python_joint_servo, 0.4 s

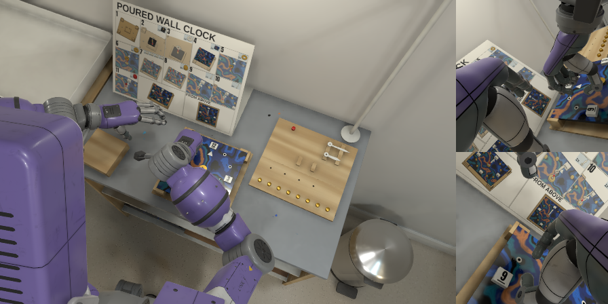R joints 61 17 -53 107 9 -95 58, 503 -16 61, -1 0 -100, 100 -6 -1, 13, tips 19 26 109, 18 65 108, 6 43 74, -10 40 66. L joints 107 60 -104 111 86 -14 -8, 511 100 139, 21 -31 -93, -53 76 -38, 96, tips 15 9 124, 21 -102 125, 4 -102 125, -12 -103 122. Torso joints 439. Base. Camera 152 -238 1033, 37 11 -92, 28 -96 0
right.servo_j([1.067, 0.294, -0.931, 1.868, 0.152, -1.652, 1.012])
right.gripper.move(0.013)
right.move_thumb(0.019, 0.026, 0.109)
right.move_index(0.018, 0.065, 0.108)
right.move_middle(0.006, 0.043, 0.074)
right.move_ring(-0.010, 0.040, 0.066)
left.servo_j([1.874, 1.048, -1.808, 1.937, 1.503, -0.239, -0.145])
left.gripper.move(0.096)
left.move_thumb(0.015, 0.009, 0.124)
left.move_index(0.021, -0.102, 0.125)
left.move_middle(0.004, -0.102, 0.125)
left.move_ring(-0.012, -0.103, 0.122)
torso.move(0.439)
base.move(0.000, 0.000, 0.000)

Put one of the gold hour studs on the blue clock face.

right.servo_j([0.991, 0.622, -0.803, 2.013, 0.393, -1.397, 0.785])
right.gripper.move(0.011)
right.move_thumb(0.017, 0.028, 0.106)
right.move_middle(0.007, 0.043, 0.075)
right.move_ring(-0.010, 0.040, 0.065)
left.servo_j([1.871, 1.046, -1.810, 1.934, 1.505, -0.237, -0.147])
left.move_thumb(0.015, 0.008, 0.124)
left.move_index(0.021, -0.102, 0.126)
torso.move(0.440)
